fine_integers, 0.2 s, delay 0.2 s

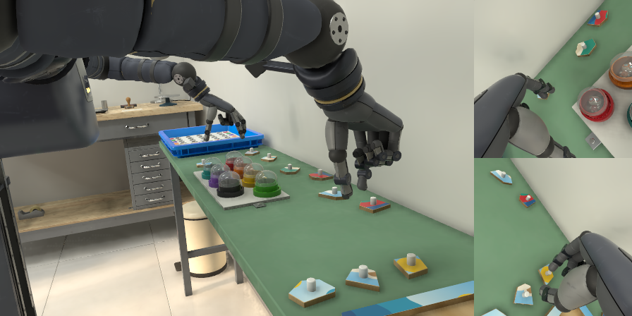R 470 -390 137, 0 0 -100, 91 42 0, 12, tips 15 28 124, 15 66 125, 7 44 74, -10 41 66, -21 39 60. L 480 322 104, 0 0 -100, -97 25 0, 95, tips 15 8 124, 24 -102 125, 6 -102 126, -10 -40 66, -22 -40 60. Base. Camera 179 -829 301, 27 94 -22, 95 -30 -8
47009,-38988,13733,-16854,-26504,25,1221,1486,2758,12420,1503,6592,12550,667,4366,7431,-1004,4056,6633,-2110,3892,5968,48035,32185,10362,-19215,24850,-32,9504,1475,816,12420,2364,-10218,12546,629,-10159,12550,-985,-4023,6603,-2152,-3952,5961,0,0,0

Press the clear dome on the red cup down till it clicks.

47022,-39008,13718,-16856,-26505,28,1266,1515,2788,12457,1497,6604,12539,662,4374,7449,-1010,4066,6650,-2077,3884,5956,47162,38275,13492,-21949,22433,48,9525,1477,853,12449,2355,-10223,12588,624,-10185,12548,-990,-4020,6569,-2131,-3956,5971,1,0,-2
